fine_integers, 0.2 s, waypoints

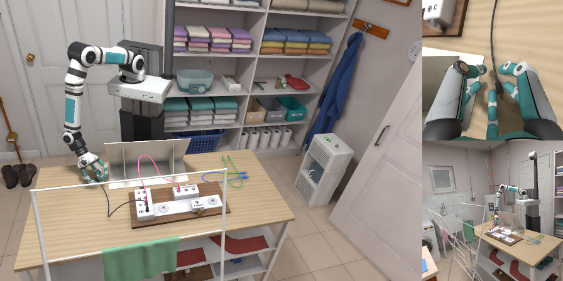R 570 4 30, 25 58 -77, -30 -71 -63, 47, tips 0 -32 147, 30 -10 147, 18 25 147, -18 25 147, -30 -10 147. Base. Camera 1565 613 1096, -82 -5 -57, -15 98 12
56996,380,2978,-24149,4924,-1733,4650,0,-3167,14707,2958,-975,14695,1810,2511,14654,-1836,2513,14661,-2980,-998,14675,0,0,0

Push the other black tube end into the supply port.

57002,476,2697,-24154,4928,-1723,3797,0,-2567,14707,2358,-775,14695,1510,2111,14654,-1536,2113,14661,-2479,-798,14675,-1,-5,-3
